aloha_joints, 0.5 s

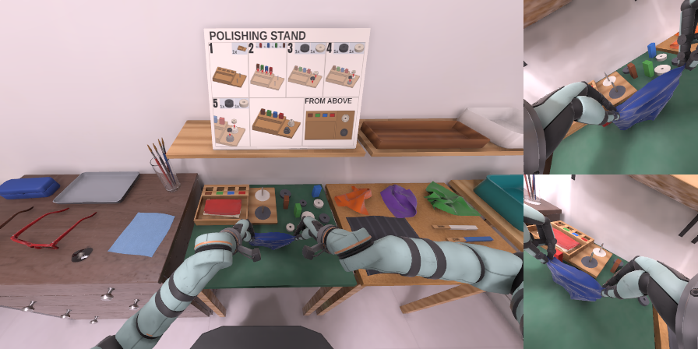R joints 44 61 -63 137 40 -79 120, 391 -108 140, 5 38 -93, 100 0 5, 0, tips 11 36 105, 15 44 106, 5 38 53. L joints 17 15 -37 127 31 -100 85, 396 28 115, 5 -34 -94, -100 -1 -5, 0, tips 13 -39 104, 13 -51 105, 6 -37 54. Torso joints 251. Base. Head 0 37. Camera 140 -1 641, 72 0 -69, 0 -100 0
[0.290, 0.260, -0.640, 2.208, 0.549, -1.752, 1.483, 0.00, 0.013, -0.039, 0.104, 0.013, -0.051, 0.105, 0.006, -0.037, 0.054, 0.776, 1.058, -1.106, 2.396, 0.705, -1.378, 2.098, 0.00, 0.011, 0.036, 0.105, 0.015, 0.044, 0.106, 0.005, 0.038, 0.053, 0.251, 0.000, 0.000, 0.000, -0.002, 0.650]

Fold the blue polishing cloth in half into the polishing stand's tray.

[0.364, 0.259, -0.543, 2.302, 0.651, -1.907, 1.479, 0.00, 0.013, -0.044, 0.102, 0.013, -0.046, 0.104, 0.006, -0.037, 0.054, 0.921, 1.010, -1.059, 2.422, 0.822, -1.525, 2.156, 0.00, 0.014, 0.053, 0.099, 0.017, 0.027, 0.099, 0.005, 0.038, 0.053, 0.252, 0.000, 0.000, 0.000, -0.002, 0.650]
